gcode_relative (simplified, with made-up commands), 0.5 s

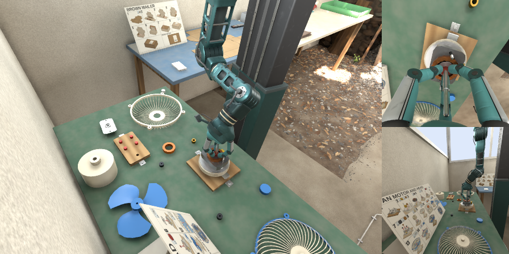R 154 186 878, 0 0 -100, -100 -3 0, 14, tips 0 -15 152, 14 8 152, -13 8 152. Base. Camera 467 589 1479, -32 -65 -69, -91 40 5

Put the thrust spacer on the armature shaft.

G91 G1 X0.0 Y0.0 Z0.0 A0.0 B0.0 C0.0 S21.8
M100 (thumb) 0.0 -7.1 1.6
M100 (index) 8.1 4.9 2.4
M100 (middle) -7.8 3.8 2.2
